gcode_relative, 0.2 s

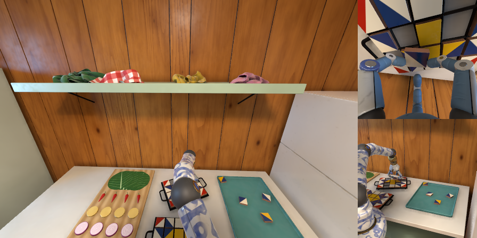R 720 123 66, 28 3 -96, 31 94 12, 41, tips 0 -34 134, 25 16 134, -18 11 130. Base. Camera 33 154 769, 94 3 -35, 4 -100 0

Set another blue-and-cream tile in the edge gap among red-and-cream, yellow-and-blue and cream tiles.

G91 G1 X13.5 Y42.4 Z-1.1 A0.2 B0.2 C6.5 S25.6
